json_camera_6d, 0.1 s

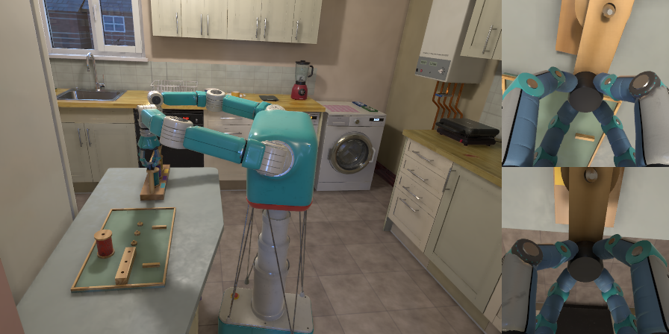R -464 -128 1600, -5 92 39, -84 -25 48, 23, tips 0 -18 122, 18 0 122, 0 18 122, -18 0 122. L -421 -14 1335, -6 92 39, 39 -34 86, 23, tips 0 18 122, 18 0 122, 0 -18 122, -18 0 122. Base. Camera 703, 5 -92 -39
{"right": {"position": [-0.464, -0.128, 1.600], "rotation": [-0.536, 0.306, -0.787, -0.843, -0.250, 0.477], "gripper": 0.023, "thumb": [0.000, -0.018, 0.122], "index": [0.018, 0.000, 0.122], "middle": [0.000, 0.018, 0.122], "ring": [-0.018, 0.000, 0.122]}, "left": {"position": [-0.421, -0.014, 1.335], "rotation": [-0.919, -0.207, 0.336, 0.390, -0.336, 0.857], "gripper": 0.023, "thumb": [0.000, 0.018, 0.122], "index": [0.018, 0.000, 0.122], "middle": [0.000, -0.018, 0.122], "ring": [-0.018, 0.000, 0.122]}, "base": [0.000, 0.000, 0.000]}

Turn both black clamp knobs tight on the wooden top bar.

{"right": {"position": [-0.465, -0.127, 1.601], "rotation": [-0.865, 0.156, -0.478, -0.500, -0.363, 0.786], "gripper": 0.008, "thumb": [0.000, -0.004, 0.115], "index": [-0.003, 0.000, 0.111], "middle": [0.000, -0.002, 0.111], "ring": [0.002, 0.000, 0.111]}, "left": {"position": [-0.422, -0.013, 1.335], "rotation": [-0.642, -0.337, 0.689, 0.764, -0.202, 0.612], "gripper": 0.008, "thumb": [0.000, 0.004, 0.114], "index": [-0.002, 0.000, 0.111], "middle": [0.000, 0.001, 0.111], "ring": [0.001, 0.001, 0.112]}, "base": [0.000, 0.000, 0.000]}
